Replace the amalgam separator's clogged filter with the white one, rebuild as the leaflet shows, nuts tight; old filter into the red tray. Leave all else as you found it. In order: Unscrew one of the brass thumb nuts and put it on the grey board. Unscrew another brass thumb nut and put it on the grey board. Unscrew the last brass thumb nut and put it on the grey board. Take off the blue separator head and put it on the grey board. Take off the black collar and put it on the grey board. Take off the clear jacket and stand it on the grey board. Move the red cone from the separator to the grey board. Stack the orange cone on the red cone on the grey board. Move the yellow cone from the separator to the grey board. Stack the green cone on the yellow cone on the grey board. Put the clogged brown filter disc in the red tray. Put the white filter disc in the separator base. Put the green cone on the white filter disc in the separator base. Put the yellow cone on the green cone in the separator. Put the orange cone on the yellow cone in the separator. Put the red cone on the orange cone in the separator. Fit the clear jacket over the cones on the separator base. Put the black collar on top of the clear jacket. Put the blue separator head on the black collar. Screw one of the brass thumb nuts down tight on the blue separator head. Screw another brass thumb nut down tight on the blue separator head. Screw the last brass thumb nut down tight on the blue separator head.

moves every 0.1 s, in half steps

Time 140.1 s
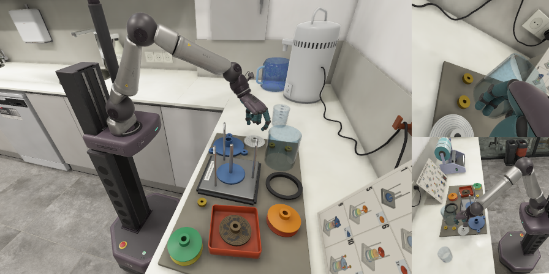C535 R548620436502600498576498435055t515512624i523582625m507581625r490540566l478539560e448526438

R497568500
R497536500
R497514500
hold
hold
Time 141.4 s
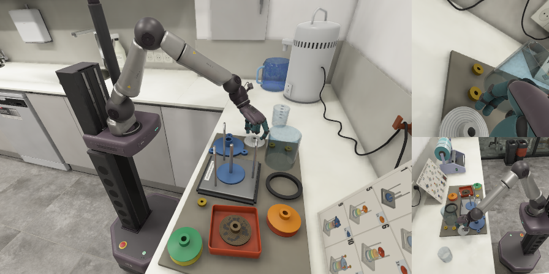C535 R548630435502600498576498435055t515512624i523582625m507581625r490540566l478539560e452528439

hold
R496508496t500505500i500495500m500495500
R496516496
R496522496t500505500i500495500m500495500
R497520497t500504500i500495500m500495500
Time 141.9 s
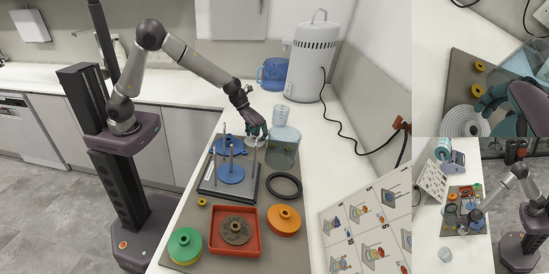C535 R548633435502600498576498435044t515517624i523577625m507576625r490540566l478539560e453529439

R497518497t500504500m500495500
R497516497t500504500i500496500m500495500
Rt500504500i500496500m500495500
R497504500t500504500i500496500m500495500
R497500500t500504500i500496500m500495500
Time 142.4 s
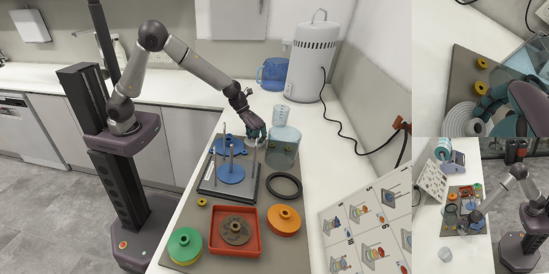C535 R548635435502600498576498435031t515522625i523570625m507568625r490540566l478539560e455530439

Rt500505500i500496500m500495500
Rt500505500i500496500m500495500
Rt500505500i500496500m500499500
Rt499505499i500496500
Rt499500499i500496500
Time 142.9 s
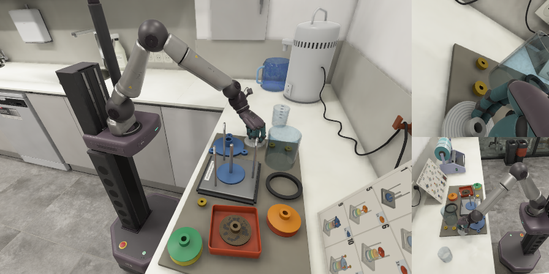C535 R548635435502600499576498435023t515527625i524565625m507565626r490540566l478539560e455530439

Rt500507498i500498499m499495498
Rt502518495i499494498m499490496r500500497l501500498
R499498499t503522494i499492497m499489496
R499492499r500500497l501500497
R499478499t502520494i499491497r500500497
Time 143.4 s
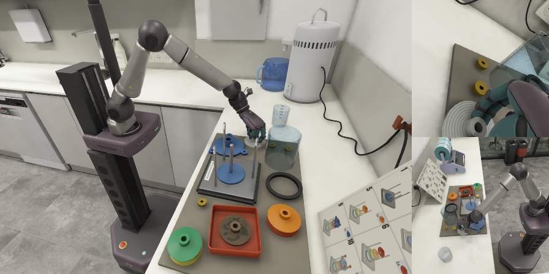C535 R548635435502600498576498435020t516529624i524564625m506564625r490540563l479539557e455530439

R497458497r500500497l501500498
R497430497i498491497r500500497l500500498
R496404496
R493382493500504500500t501521493r500500497l500500498
R488368487500506500500e444470491
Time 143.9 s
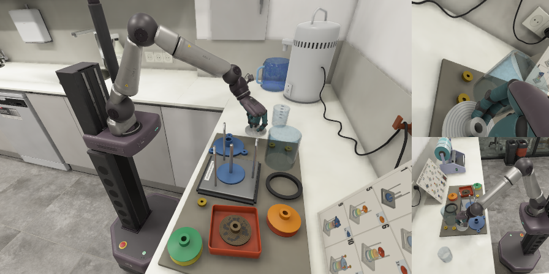C535 R547617434502600498575497434020t516529624i523564625m506564625r491540559l479539554e447525438

R483364477500510500500r500501498l500501498
R477366463500516500500
R469374448500522500500t502522493i499490497m500489495r499501499l500501499
R459384434500528500500t502524491i499489496m500487494r499501499l500501499
R449400419500534500500t502527490i498487496m500486494
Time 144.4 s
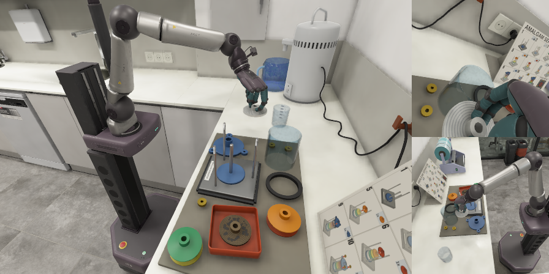C535 R542589424502600498564497424019t515529624i524563625m506563625r490541557l478541552e435519438

R442414408500540500500r500501499l500501499
R436434400500544500500i498488496r500501499
R434452393500548500500r500502499
R433470392500548500500t501520494i499492498m500490496
R431482391500548500500t501519494
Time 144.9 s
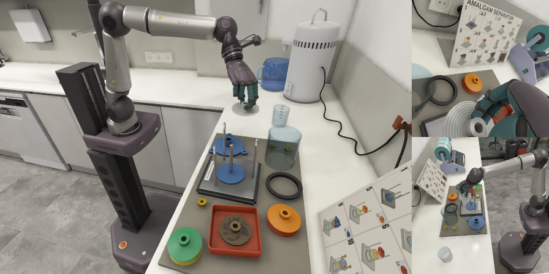C535 R528577402501600498535497406020t515529624i524564625m507564625r490543556l478542551e427516439

R433502392499548501500
R436526397500546503500m499490496e502502480
R449560419500536503500
R463582443500524500500
R478580470499514499500t502520494i499491497m500489496
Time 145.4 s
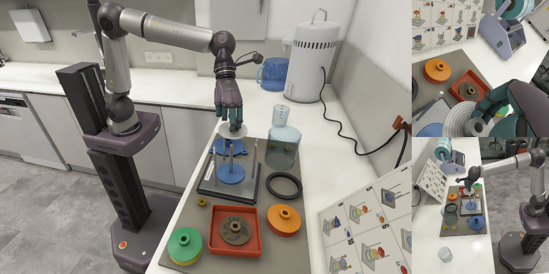C535 R517587383500600498507498400020t515529624i524564625m506564625r490543556l478542551e428517435

R489564488
R496536499t502521493i498490497m499488495
R497516500t502522493
Rt501519494i498492497m499490496
hold
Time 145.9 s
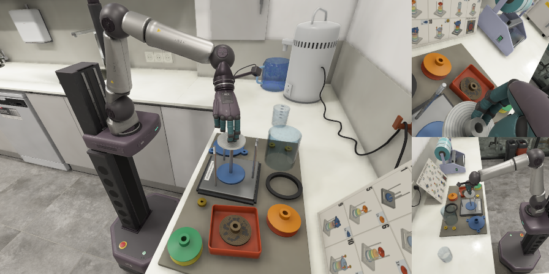C535 R516594383500600497506497400020t515529624i523564625m506564625r490543556l478542551e430517435

hold
R499510501t501516495i499493498m500491496
R500522503t501514496m500492497
R500530503t500513496i500494498m500493497
R500530500t500512497i500495499
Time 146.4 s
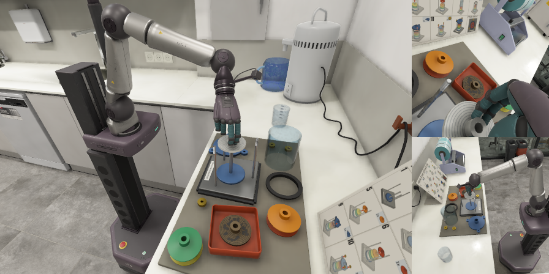C535 R517598383500600497506497400020t515528624i523564625m506564625r490543556l478542551e431518434

R497542500t500511497m500494498
R497556500501500499500
R496566499501500490500
R494564500502498480500t501512497
R492558500501498466500t501513496i499494498m500493497
